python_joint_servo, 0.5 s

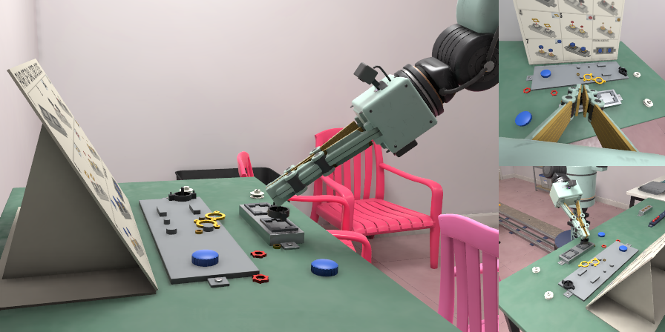R joints -33 54 108 129 39 17, 732 658 78, 25 75 -61, 95 -31 0, 4. Torso joints 147. Camera -75 957 293, 94 -28 -21, -29 -96 2
arm.servo_j([-0.579, 0.944, 1.888, 2.257, 0.687, 0.303])
arm.gripper.move(0.004)
torso.move(0.147)

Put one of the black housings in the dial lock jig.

arm.servo_j([-0.580, 0.952, 1.887, 2.270, 0.687, 0.290])
arm.gripper.move(0.000)
